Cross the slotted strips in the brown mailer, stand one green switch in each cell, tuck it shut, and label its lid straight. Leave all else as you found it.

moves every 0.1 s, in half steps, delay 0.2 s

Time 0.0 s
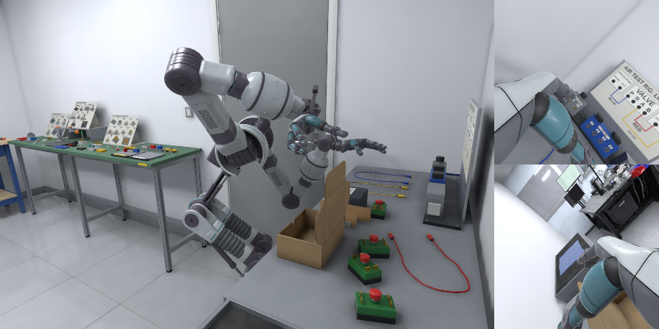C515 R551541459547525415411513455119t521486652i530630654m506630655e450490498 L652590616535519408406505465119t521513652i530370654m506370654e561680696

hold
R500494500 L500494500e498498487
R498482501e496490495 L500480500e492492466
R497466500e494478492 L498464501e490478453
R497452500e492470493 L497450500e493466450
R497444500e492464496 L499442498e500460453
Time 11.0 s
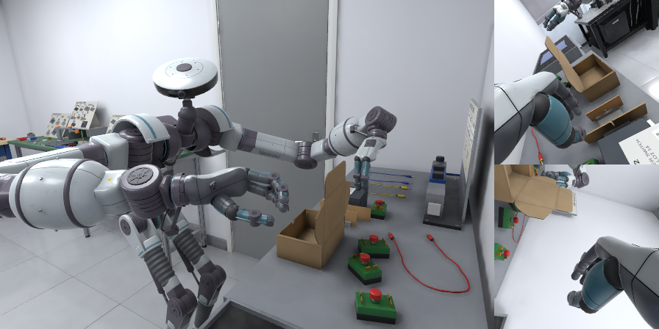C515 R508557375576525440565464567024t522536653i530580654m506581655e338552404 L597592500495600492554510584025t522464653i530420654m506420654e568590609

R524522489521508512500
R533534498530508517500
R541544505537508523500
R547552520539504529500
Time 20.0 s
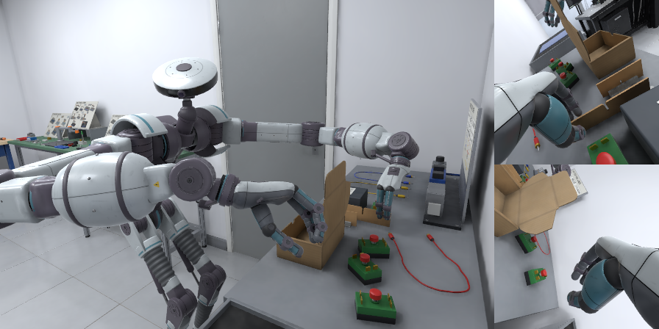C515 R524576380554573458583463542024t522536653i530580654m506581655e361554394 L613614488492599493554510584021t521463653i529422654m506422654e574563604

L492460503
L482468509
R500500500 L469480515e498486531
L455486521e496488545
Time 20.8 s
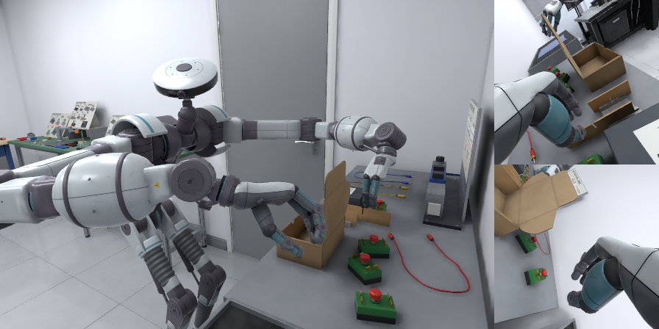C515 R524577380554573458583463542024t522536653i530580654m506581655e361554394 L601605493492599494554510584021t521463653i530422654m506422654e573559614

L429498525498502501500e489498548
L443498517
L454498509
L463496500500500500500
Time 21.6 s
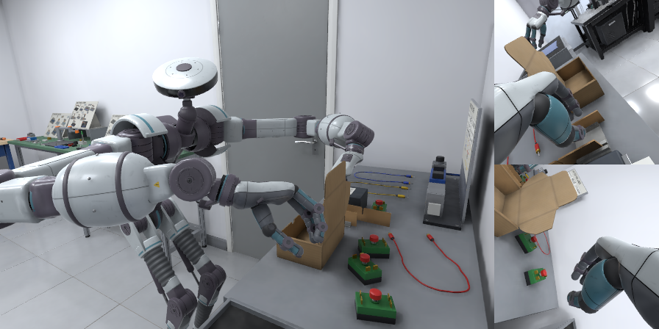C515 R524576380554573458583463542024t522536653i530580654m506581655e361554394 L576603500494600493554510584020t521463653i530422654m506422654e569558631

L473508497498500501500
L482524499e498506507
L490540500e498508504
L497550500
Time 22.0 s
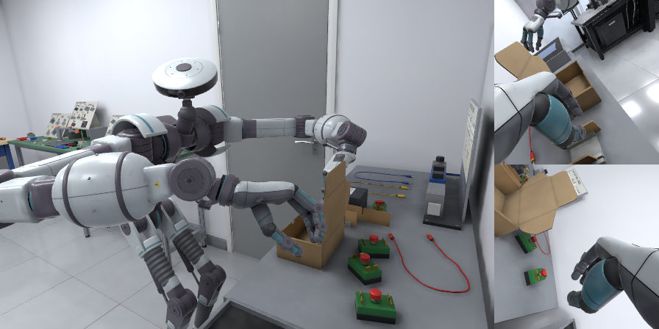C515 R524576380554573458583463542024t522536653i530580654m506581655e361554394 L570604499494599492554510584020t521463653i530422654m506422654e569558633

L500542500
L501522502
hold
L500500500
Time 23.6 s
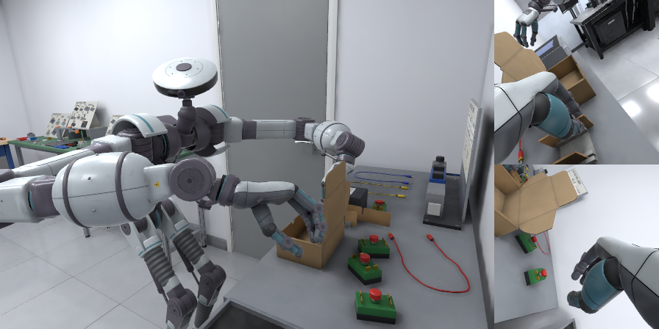C515 R524576380554573458583463542024t522536653i530580654m506581655e361554394 L570613499494599492554510583001t522452654i530431655m506431655e569561633

Lt503473489i499514494m501507496
L500492500t503472488i499516493m501509496
L500476500i499517493
L500462500500498500500
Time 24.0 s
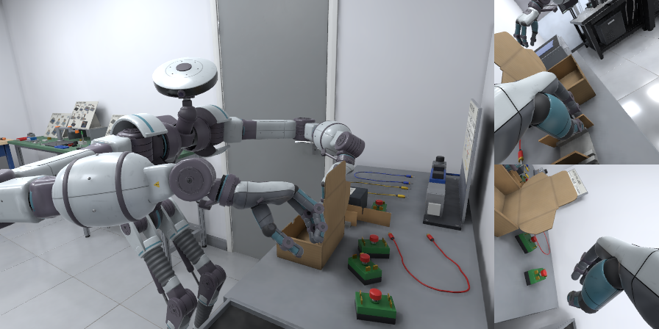C515 R524576380554573458583463542024t522536653i530580654m506581655e361554394 L570613499494599492554510583000t522450653i529432654m506432654e569561633

L502454499500496500500
L505454496500486500500e498472511
L506460495501470502500
L512468496503458500500
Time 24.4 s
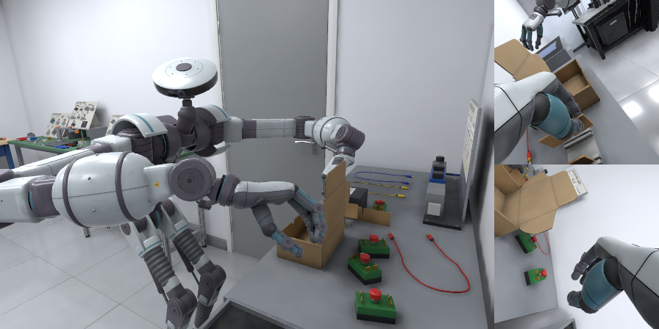C515 R524576380554573458583463542024t522536653i530580654m506581655e361554394 L570605499494599491552510585000t521450653i529432654m506432654e569559633

L520478497502452499500
L527486500500452500500
L531490502500452500500e491476524
L534494502500452500500
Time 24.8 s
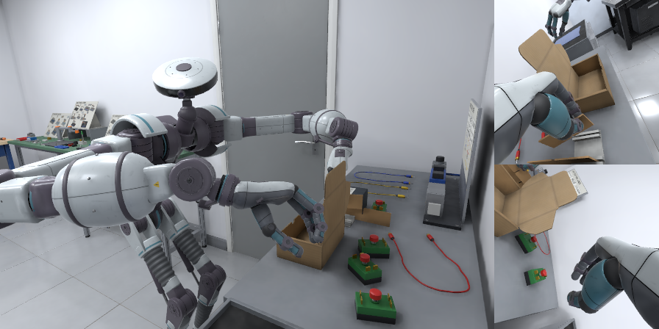C515 R524576380554573458583463542024t522536653i530580654m506581655e361554394 L574599498497600492523509597000t521450653i529432654m506432654e567553638

L537492500499452498500
L536492498500456497500
L534496495502460499500
L532500489502460499500
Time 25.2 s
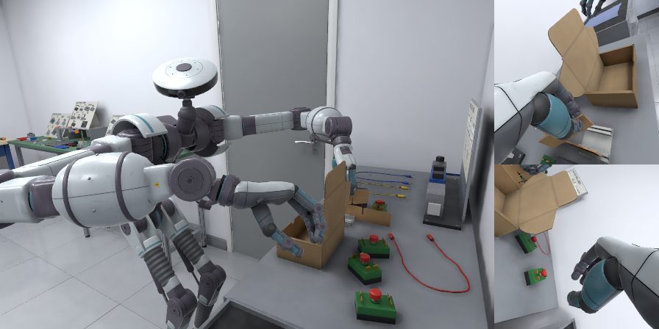C515 R524576380554573458583463542024t522536653i530580654m506581655e361554394 L581597498499600491488509599000t521450653i529432654m506432654e566549642

L530500483502458499500e507484480
L526500478502454499500
L524502475502452499500
L518506474502452499500
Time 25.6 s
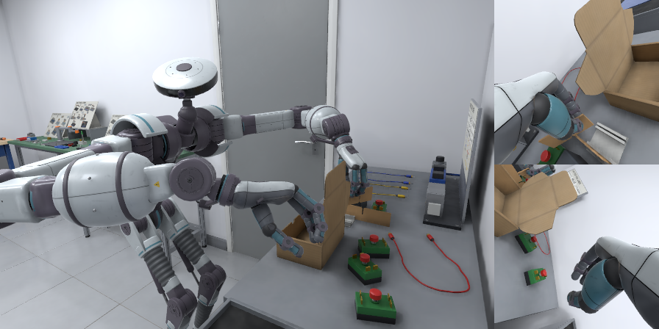C515 R524576380554573458583463542024t522536653i530580654m506581655e361554394 L588596496501600492458507591000t521450653i529432654m506432654e567546639

L515504476502452499500
L512504483503452498500e513488450
Re500508500 L510502487503454498500
L507500492502464496500
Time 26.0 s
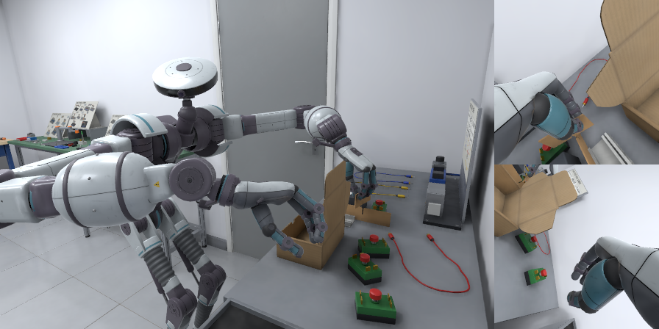C515 R524576380554573458583463542024t522536653i530580654m506581655e361554394 L592597491503600494432507573000t521450653i529432654m506432654e570545631

hold
hold
hold
hold
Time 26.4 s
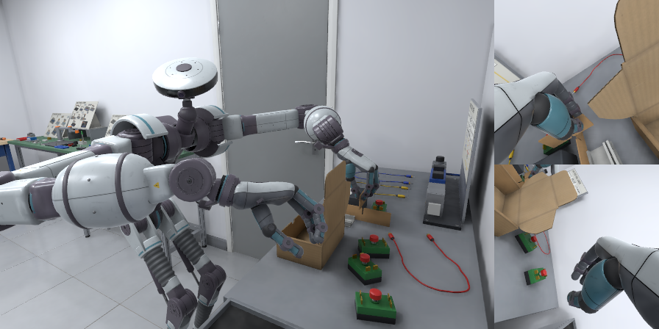C515 R524576380554573458583463542024t522536653i530580654m506581655e361555394 L593597490506600496416507554000t521450653i529432654m506432654e571544624

hold
hold
L499502498
hold
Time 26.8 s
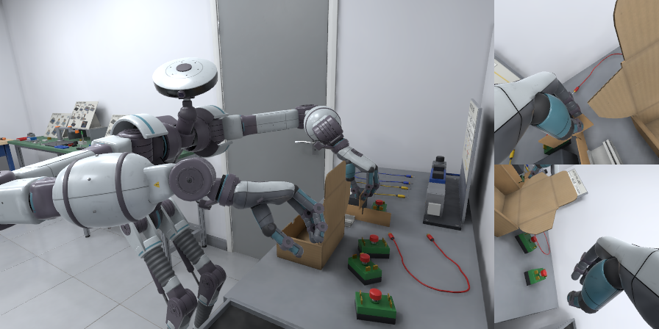C515 R524576380554573458583463542024t522536653i530580654m506581655e361555394 L593597490506600496417507555000t521450653i529432654m506432654e571544623

hold
hold
L502504499
L502510499
L500514497501502502500e500498497
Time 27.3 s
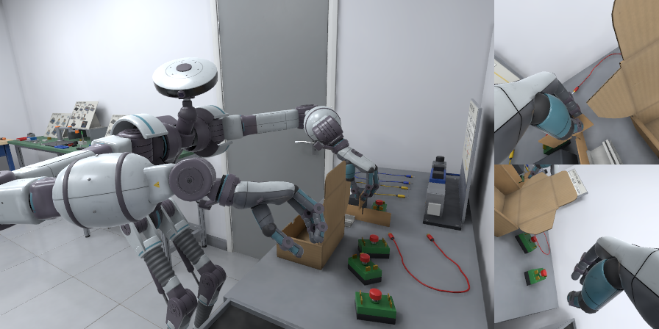C515 R524576380554573458583463542024t522536653i530580654m506581655e361555394 L593597490506600496417507555000t521450653i529432654m506432654e571544623

L500516497
L502518499
L500522500
L500524500
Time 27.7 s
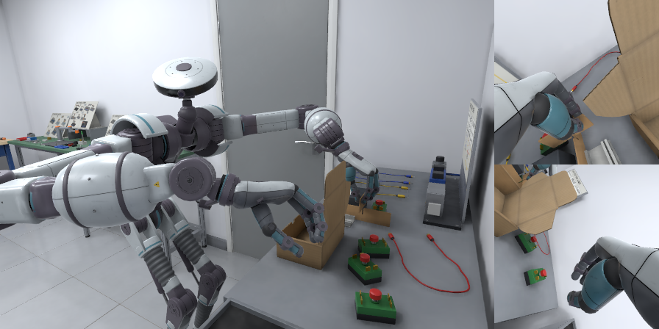C515 R524576380554573458583463542024t522536653i530580654m506581655e361554394 L593601489505600497417506556000t521450653i529432654m506432654e572544622

L500526500
L498530501
L498530501
L501532502e500510500
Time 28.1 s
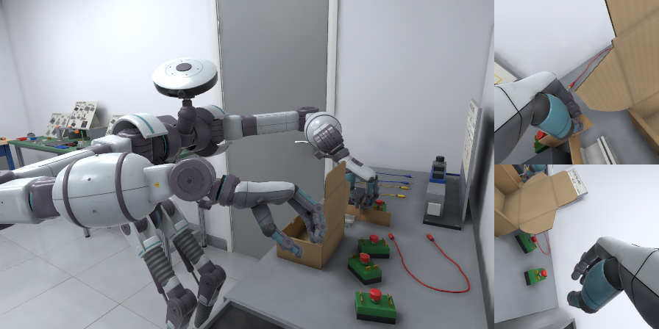C515 R524576380554573458583463542024t522536653i530580654m506581655e361554394 L593606489505600496417506556000t521450653i529432654m506432654e572547622

L501530502e500508500
L498520501m500509495
hold
hold
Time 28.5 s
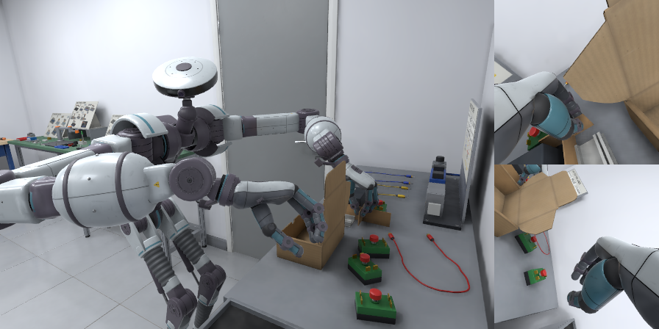C515 R524576380554573458583463542024t522536653i530580654m506581655e361554394 L593612489505600497417506556000t521450653i529432654m506432654e572550622

hold
hold
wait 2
L503498500
hold
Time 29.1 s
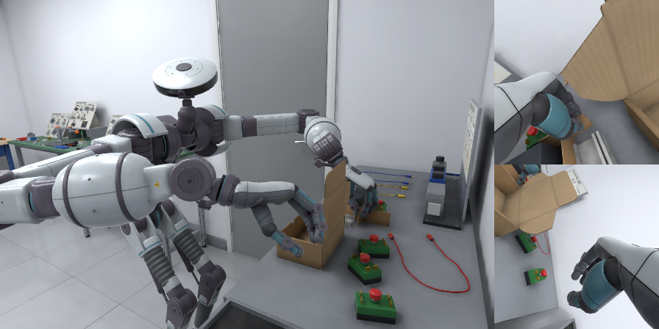C515 R524576380554573458583463542024t522536653i530580654m506581655e361554394 L593613489505600496417506556000t521450653i529432654m505433654e572550622

hold
hold
Lt502487495i500509496m501504498
Lt499500500i500501500m500501500
Lt500501500i500499500m500499500
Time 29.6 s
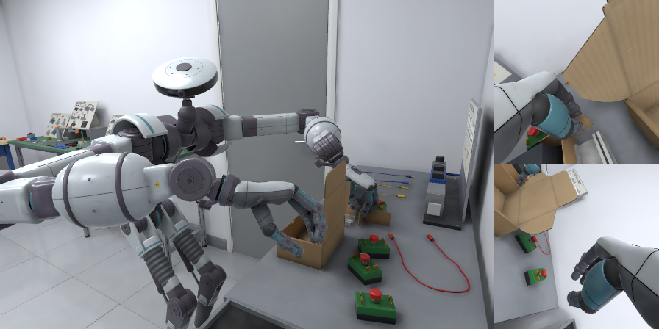C515 R524576380554573458583463542024t522536653i530580654m506581655e361554394 L593612489505600496417506555000t521450653i529432654m505433654e572550622

hold
Lt500500499i500499500m500499500
Li500499500m500499500
Lt500505500i500495500m500495500
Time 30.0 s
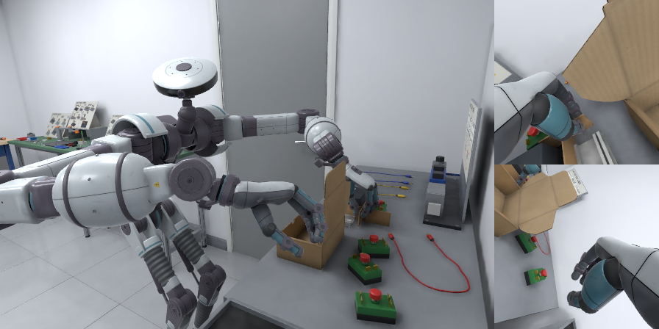C515 R524576380554573458583463542024t522536653i530580654m506581655e361554394 L593612489505600496417506555001t521452653i529431655m505431654e572550622

Lt500510500i500490500m500491500
Lt500510500i501492500
Lt500506500i501496500
hold
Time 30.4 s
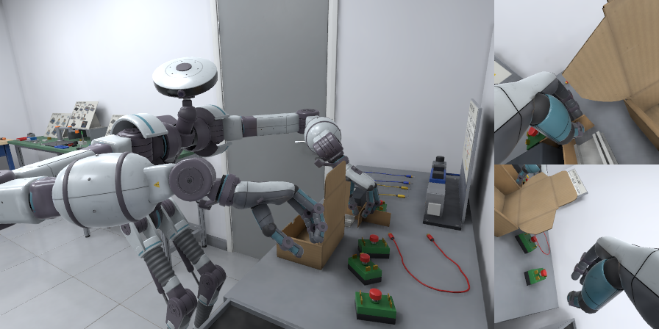C515 R524576380554573458583463542024t522536653i530580654m506581655e361554394 L593612489505600496417506555014t521458653i529424655m505425654e572550622

hold
L500490500500504500500
L500470500498512501500
L501460504498522501500
L503466508498532501500
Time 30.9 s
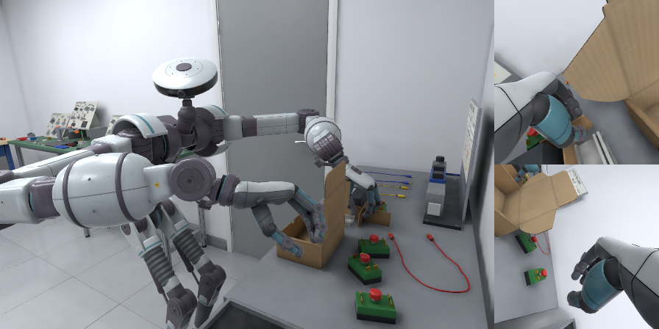C515 R524576380554573458583463542024t522536653i530580654m506581655e361554394 L593612489505600496418506556020t521462653i530422655m505422654e572550623

L506478508498540501500e491488534
L508488507498546501500e491492534
L511494504498548501500e491498529
L515498504497548502500
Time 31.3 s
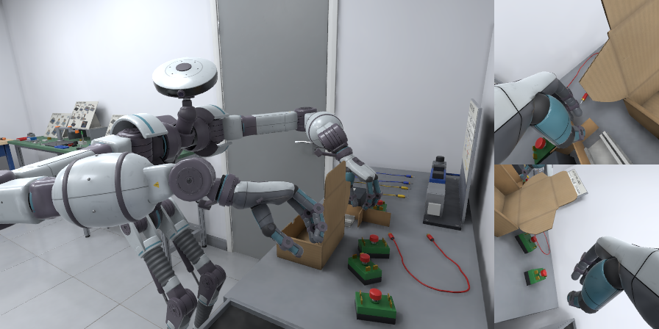C515 R524576380554573458583463542024t522536653i530580654m506581655e361554394 L594605490504600495429506570020t521462653i530422655m505422654e570547629

L517498502497548502500
L518500501497548502500
L520498500497548502500
L520502497497548502500
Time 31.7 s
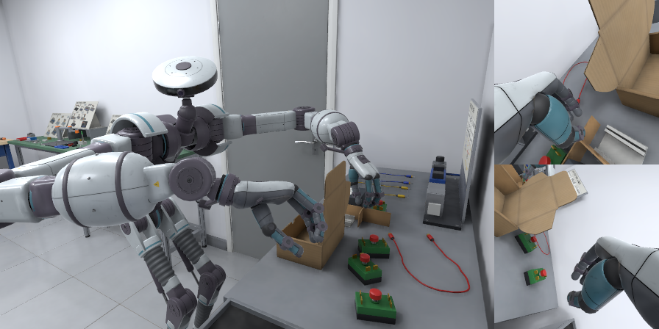C515 R524576380554573458583463542024t522536653i530580654m506581655e361554394 L596604491501600493462507592020t521462653i530422655m505422654e569548633

L520504497498548501500
L519508498498548501500e509522471
L518506501498546501500
L520504500498546501500
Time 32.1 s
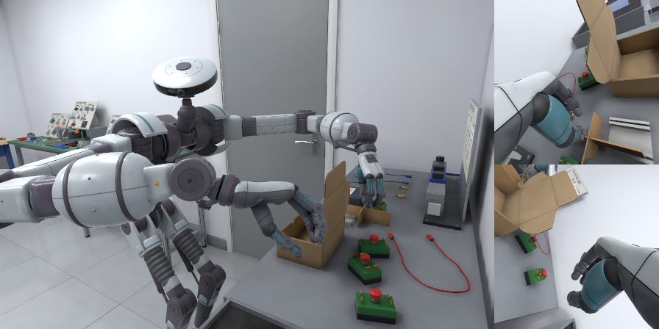C515 R524576380554573458583463542024t522536653i530580654m506581655e361554394 L600604491498600492497508600020t521462653i530422655m505422654e570552629

L519498498498548501500
L520502500501548502500
L518504501501542502500e510506440
L514514499501532502500
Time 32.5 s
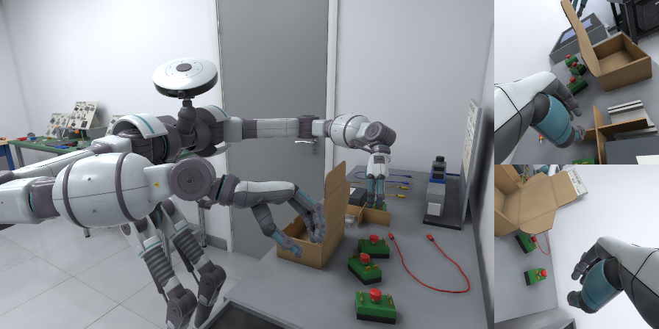C515 R524576380554573458583463542024t522536653i530580654m506581655e361555394 L604605491494599491532510594020t521462653i530422655m505422654e572557621

L510512500500518500500
L503508500502508499500
L501500502
hold
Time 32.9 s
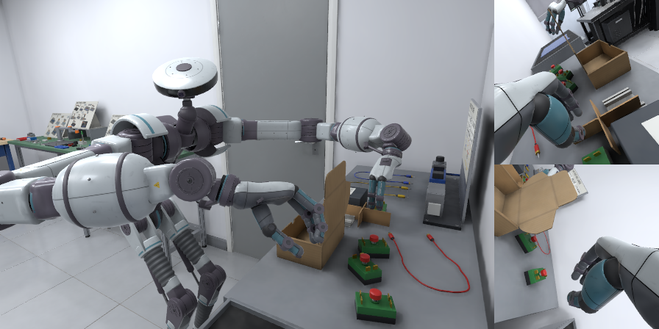C515 R524577380554573458583463542024t522536653i530580654m506581655e361554394 L607607491491599492553511584020t521462653i530422655m505422654e574560611

hold
L500514500
L501530502501498502500
L500538503
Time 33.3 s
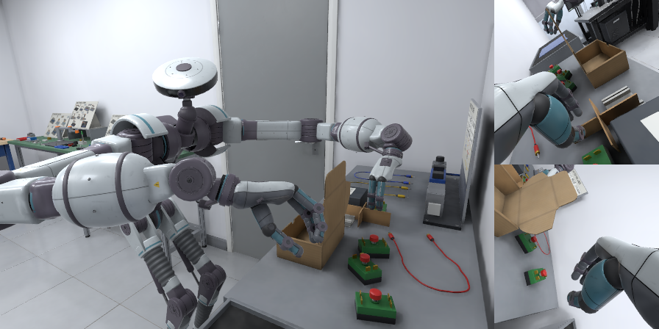C515 R524576380554573458583463542024t522536653i530580654m506581655e361554394 L607607491492599493554510583020t521462653i530422655m505422654e574559611

L500534503
L498520501
L500506500
hold
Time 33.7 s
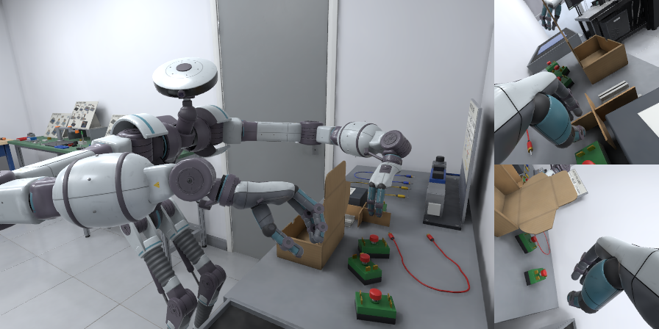C515 R524576380554573458583463542024t522536653i530580654m506581655e361554394 L607613492491599494553510584020t521462653i530422655m505422654e573563611

hold
Lt500497500i500503500m501503500
Lt500496500i500505500m501505500
Lt500496500
Lt500496500i500505500m500505500
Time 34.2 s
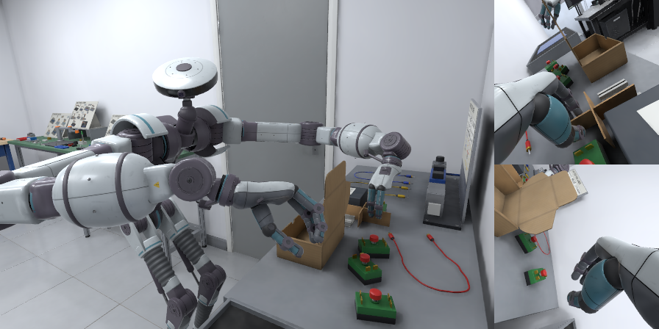C515 R524576380554573458583463542024t522536653i530580654m506581655e361554394 L607614492491599494553510584018t521461653i530423655m506423654e573563611

Lt500497500i500505500m500505500
Lt500497500i500505500m500505500
Lt500497500i500505500m500505500
Lt500496500i500505500m500505500
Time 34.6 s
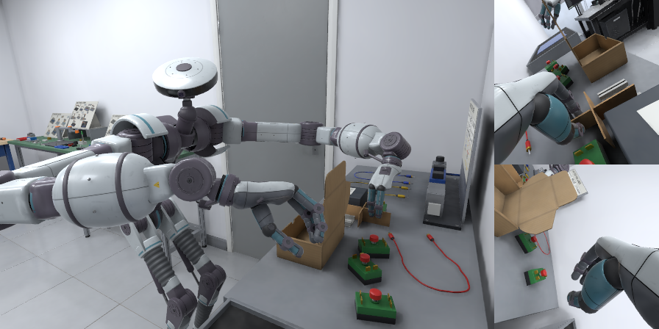C515 R524576380554573458583463542024t522536653i530580654m506581655e361554394 L607614492491599494553510584007t521457653i530429655m506429654e573563611

Lt500496500i500504500
Lt500496500i500501499m500500499
Lt501492497i500507497m500503498
Lt502482493i499514494m500507496
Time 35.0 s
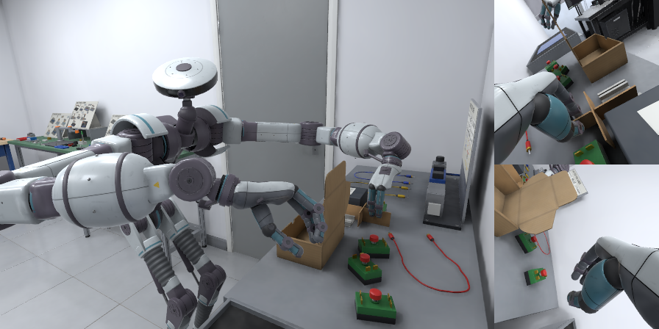C515 R524576380554573458583463542024t522536653i530580654m506581655e361554394 L607614492491599494553510584000t521454653i530433655m506433655e573563611

Lt503474489i499519492m500510495
hold
R506500505500496503500 L500492500i499518492
R517498512499488506500 L501476502m501509496
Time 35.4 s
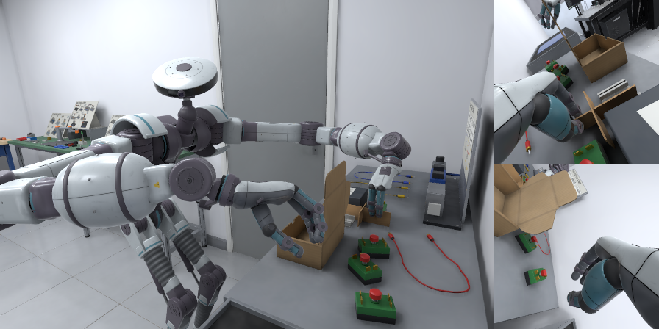C515 R524576380554573458583463542024t522536653i530580654m506581655e361554394 L607614492491599494553510584000t521452652i530435654m505434654e573563611

R529502519498478511500 L501460502e503474500
R539512523498466517500 L500450500
R546518528495458521500 L500444500
R549522533497454522500 L499440498
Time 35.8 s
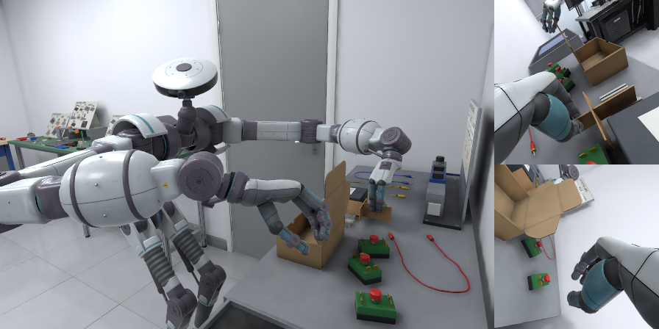C515 R528577383554576464579468552024t522536653i530580654m506581655e366555392 L607608492491599494553510584000t520452652i526435654m505434654e573561611

R553520535497454522500 L496442501
R553518535497454522500 L491452504
R549518533495454524500e616498496 L482462509e497478520
R550518530495456524500e618494502 L468468514500498500500
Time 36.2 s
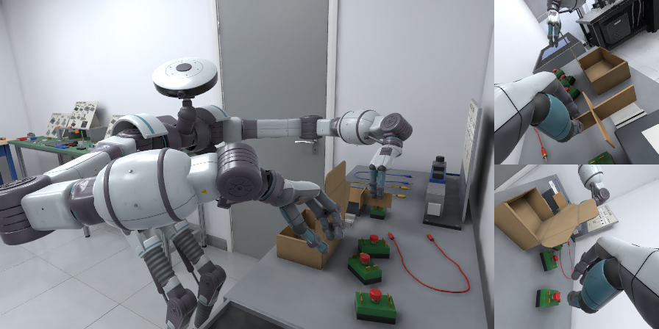C515 R539582391551583480561481577024t522536653i530580654m506581655e385557389 L606596492491599494553510584000t520452652i526435654m505435654e574556611

R549518529495456524500e623494508 L450470520500490500500
R550524530495456524500e631492515 L433472524500478500500
R555526534493454525500e633490525 L420474527500468500500
R560528540493454525500e646488536 L413474524498464501500
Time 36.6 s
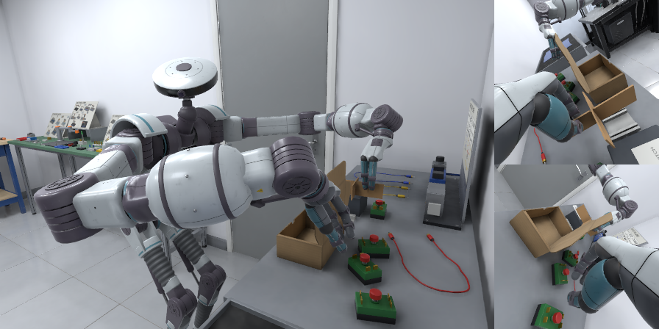C515 R547585397544590492537490592024t522536653i530580654m506581655e410557389 L600590494492599494551510586000t520452652i526435654m505435654e573552618

R561530549493458525500e643488546 L415480520498464501500
R562534554492460523500e638490555 L424486512498466501500
R555534551493464520500e627492557 L434492502500466500500
R547536543493468518500e607496557 L443498490500466500500
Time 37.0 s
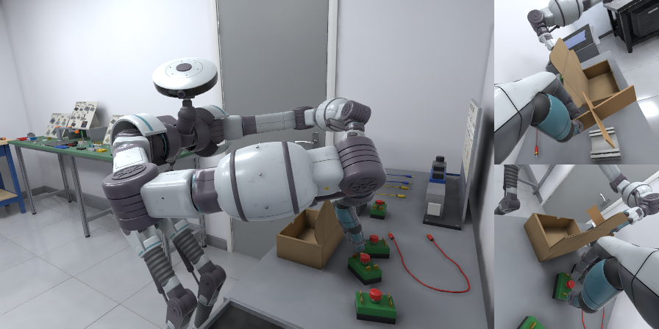C515 R561592408528596502501497600024t522536653i530580654m506581655e439555396 L581584500495600492524509597000t520452652i526435654m505435654e568547635

R534534529494474515500e585498551 L448500481498464501500
R522536519494480512500e565500541 L454502472499458498500
R511530512496488508500 L457504465499454498500
R505514504 L457504459500452500500
